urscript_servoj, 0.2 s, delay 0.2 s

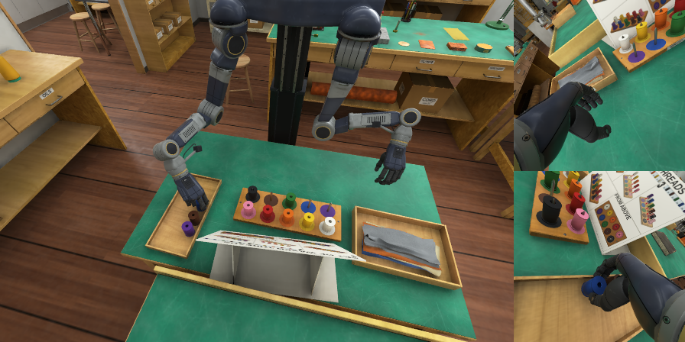R joints 48 25 -40 76 49 -79 -67, 492 -246 54, 0 0 -100, 57 82 0, 30, tips 16 23 124, 24 68 125, 6 69 125, -10 40 59, -21 40 54. L joints -12 6 98 107 33 -107 -74, 234 426 95, 0 -12 -99, -100 0 0, 47, tips 15 -16 124, 21 -78 125, 4 -78 125, -13 -78 122, -28 -80 109. Torso joints 674. Base. Camera 924 78 836, -62 -14 -77, -22 98 0
servoj([0.8441, 0.4309, -0.6921, 1.3227, 0.8617, -1.3862, -1.1615]) # right
rq_move(174) # right
set_thumb([0.016, 0.023, 0.124]) # right
set_index([0.024, 0.068, 0.125]) # right
set_middle([0.006, 0.069, 0.125]) # right
set_ring([-0.010, 0.040, 0.059]) # right
set_little([-0.021, 0.040, 0.054]) # right
servoj([-0.2163, 0.1080, 1.7169, 1.8706, 0.5761, -1.8627, -1.2863]) # left
rq_move(131) # left
set_thumb([0.015, -0.016, 0.124]) # left
set_index([0.021, -0.078, 0.125]) # left
set_middle([0.004, -0.078, 0.125]) # left
set_ring([-0.013, -0.078, 0.122]) # left
set_little([-0.028, -0.080, 0.109]) # left
set_torso([0.674])
set_base([0.000, 0.000, 0.0000])

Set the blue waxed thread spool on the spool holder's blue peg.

servoj([0.8605, 0.4741, -0.7121, 1.4431, 0.8796, -1.4815, -1.0481]) # right
rq_move(213) # right
set_thumb([0.016, 0.034, 0.122]) # right
set_index([0.023, 0.063, 0.124]) # right
set_middle([0.006, 0.063, 0.124]) # right
set_ring([-0.010, 0.041, 0.057]) # right
set_little([-0.021, 0.041, 0.052]) # right
servoj([-0.2117, 0.1047, 1.7100, 1.8713, 0.5797, -1.8625, -1.2824]) # left
rq_move(132) # left
set_little([-0.027, -0.080, 0.109]) # left
